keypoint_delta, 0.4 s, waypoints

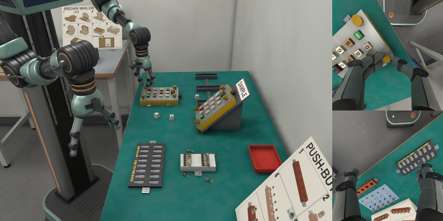R -219 477 628, 0 100 0, 61 0 80, 126, tips 0 -75 146, 12 74 147, -12 74 147. L -131 622 1230, 0 100 0, -77 0 64, 19, tips 0 18 146, 12 -17 147, -12 -18 147. Base. Camera 679, -2 54 84, 100 4 0

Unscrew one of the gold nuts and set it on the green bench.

R500500500500500500500500500 L502500502531500517469499480t500499500i500500500m500500500 B500500500
